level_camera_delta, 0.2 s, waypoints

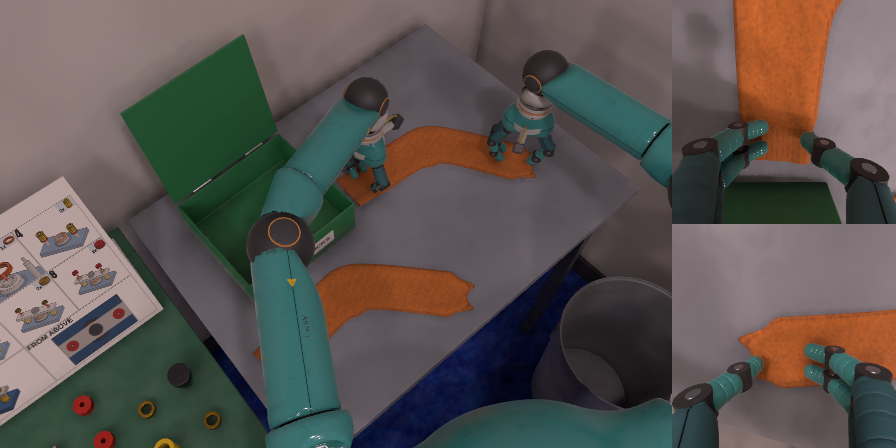R 291 1016 718, -1 100 2, -93 -2 36, 40, tips 0 -29 145, 12 28 146, -12 28 146. L -3 1013 674, -2 100 2, 59 3 -80, 31, tips 0 25 145, 12 -23 146, -12 -23 146. Base. Camera 1042, -5 87 49, 100 6 0

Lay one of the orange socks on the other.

R500513500500500500501t500500500i500500500m500500500 L500513500500500500501t500500500i500500500m500500500 B500500500
